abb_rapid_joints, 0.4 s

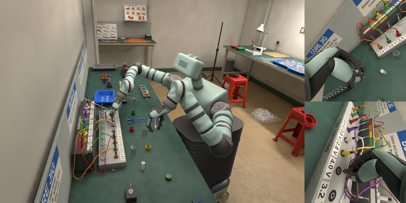R joints 109 79 -80 115 80 -60 36, 634 -190 81, 33 -24 -91, 68 73 5, 5, tips 13 30 104, 20 50 105, 5 45 105. L joints 90 68 -17 108 126 -141 98, 578 251 238, 0 0 -100, -100 7 0, 21, tips 13 -22 105, 20 -56 106, 5 -56 106. Torso joints 71. Base. Camera 965 901 747, -44 -78 -45, -88 47 5
T_ROB_R: MoveAbsJ [108.8,79.3,-79.8,115.0,80.0,-59.7,35.7], vmax, fine, tool0;
T_ROB_R: g_MoveTo 4.7;
T_ROB_R: Set_thumb [13.1,30.1,103.8];
T_ROB_R: Set_index [19.7,49.7,105.2];
T_ROB_R: Set_middle [5.4,45.2,104.8];
T_ROB_L: MoveAbsJ [90.5,68.0,-17.1,107.7,125.9,-141.2,97.9], vmax, fine, tool0;
T_ROB_L: g_MoveTo 21.5;
T_ROB_L: Set_thumb [12.8,-22.1,104.8];
T_ROB_L: Set_index [20.3,-56.1,105.9];
T_ROB_L: Set_middle [5.0,-56.2,105.7];
Set_torso [71.4];
Set_base [0.0,0.0,0.0];

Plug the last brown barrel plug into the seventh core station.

T_ROB_R: MoveAbsJ [108.9,78.9,-79.9,113.9,81.9,-59.8,35.1], vmax, fine, tool0;
T_ROB_R: g_MoveTo 0.0;
T_ROB_R: Set_thumb [13.7,37.7,101.3];
T_ROB_R: Set_index [19.5,46.2,103.9];
T_ROB_R: Set_middle [5.2,41.5,103.1];
T_ROB_L: g_MoveTo 21.7;
T_ROB_L: Set_thumb [12.1,-21.3,104.9];
T_ROB_L: Set_index [20.2,-56.7,105.4];
Set_base [0.1,-0.1,0.0];
